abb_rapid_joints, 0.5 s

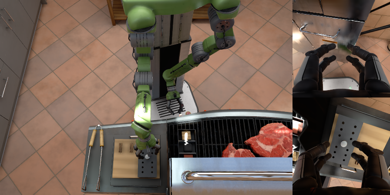R joints 15 -9 79 50 54 -134 123, 555 -306 1016, 25 1 -97, 5 -100 0, 56, tips 19 -36 146, 18 36 146, -18 36 146, -18 -36 147. L joints -101 -19 49 11 91 86 22, 255 -43 668, 86 -5 -50, -6 -100 0, 28, tips 18 22 147, 18 -22 147, -18 -22 147, -18 22 147. Torso joints 749. Base. Camera 868 -337 2318, -42 7 -90, 25 97 -4
T_ROB_R: MoveAbsJ [15.0,-9.5,78.6,50.3,54.0,-133.8,123.5], vmax, fine, tool0;
T_ROB_R: g_MoveTo 56.0;
T_ROB_R: Set_thumb [18.6,-36.3,146.4];
T_ROB_R: Set_index [18.4,35.7,146.2];
T_ROB_R: Set_middle [-18.4,35.9,146.5];
T_ROB_R: Set_ring [-18.4,-36.2,146.6];
T_ROB_L: MoveAbsJ [-100.8,-19.5,49.2,11.3,90.7,85.9,22.2], vmax, fine, tool0;
T_ROB_L: g_MoveTo 27.6;
T_ROB_L: Set_thumb [18.4,21.8,146.6];
T_ROB_L: Set_index [18.4,-21.8,146.5];
T_ROB_L: Set_middle [-18.4,-21.8,146.5];
T_ROB_L: Set_ring [-18.4,21.8,146.5];
Set_torso [749.1];
Set_base [0.0,0.0,0.0];

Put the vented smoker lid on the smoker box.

T_ROB_R: MoveAbsJ [16.3,-8.1,75.3,49.1,53.1,-132.4,118.8], vmax, fine, tool0;
T_ROB_R: g_MoveTo 56.4;
T_ROB_R: Set_thumb [18.6,-36.5,146.4];
T_ROB_R: Set_index [18.4,36.0,146.3];
T_ROB_R: Set_middle [-18.4,35.4,146.0];
T_ROB_R: Set_ring [-18.4,-36.5,146.6];
T_ROB_L: MoveAbsJ [-100.8,-19.4,49.1,11.2,90.7,85.9,22.2], vmax, fine, tool0;
T_ROB_L: g_MoveTo 27.8;
T_ROB_L: Set_index [18.4,-22.1,146.6];
T_ROB_L: Set_middle [-18.4,-22.1,146.6];
T_ROB_L: Set_ring [-18.4,22.1,146.6];
Set_base [0.1,-0.1,0.0];
